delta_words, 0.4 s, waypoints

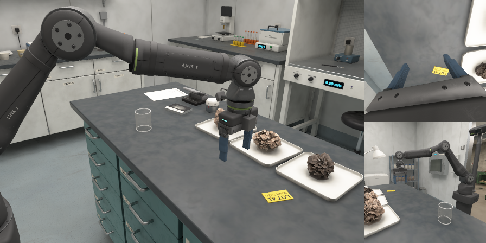R 150 389 695, -1 100 0, 75 0 66, 91. Camera 500, 0 40 92, 100 0 0

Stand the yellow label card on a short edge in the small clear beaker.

R right 106 down 68 near 59 cw 27
